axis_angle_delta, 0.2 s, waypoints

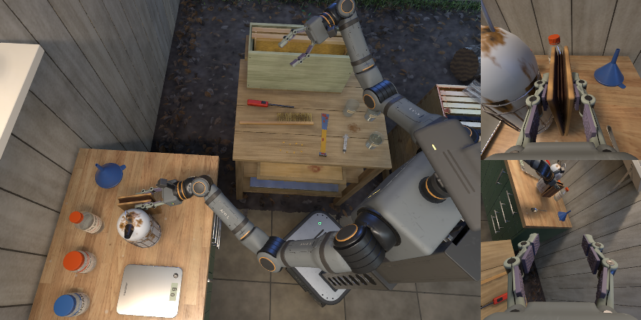R 647 -111 407, 11 93 -34, 65 19 73, 70. L 642 574 188, 52 81 -27, 83 -56 -8, 30. Camera 208 504 1207, 29 -26 -92, -66 -75 0

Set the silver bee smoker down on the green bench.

right position: -0.1 -0.1 0.0; rotation: 0.95 -0.22 0.22 0.2
left position: -0.5 0.6 -2.0; rotation: 0.57 0.01 0.82 2.3; gripper: 2.1
